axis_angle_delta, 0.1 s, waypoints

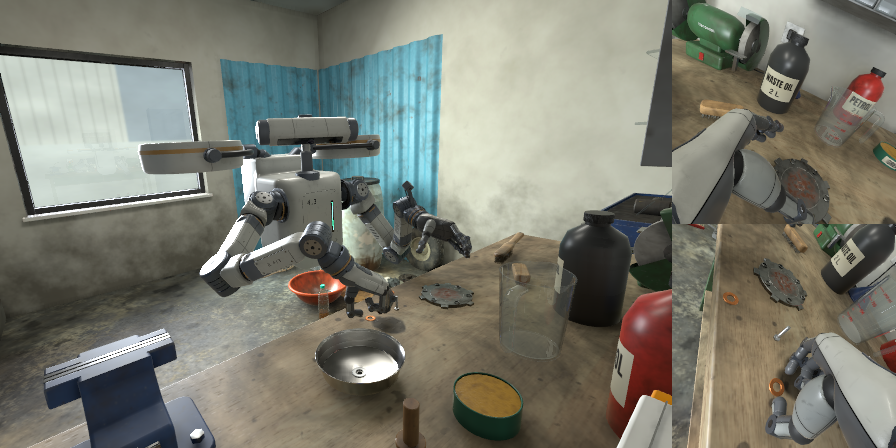R 479 -154 7, 2 3 -100, 52 85 4, 18, tips 17 24 107, 17 70 108, 7 44 74, -10 40 66, -21 39 59. L 477 115 99, 54 -68 -50, -81 -58 -8, 96, tips 15 12 123, 21 -106 124, 4 -106 125, -13 -107 122, -28 -104 102. Camera 972 -635 393, -76 61 -24, 63 77 -4

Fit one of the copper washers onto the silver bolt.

right position: -0.1 0.0 -0.7; gripper: 1.8; thumb: 0.0 -0.1 0.0; index: -0.1 0.1 0.0; middle: 0.0 0.0 0.0; ring: 0.0 0.0 0.0; little: -0.1 0.0 0.0
left position: 0.0 0.0 0.0
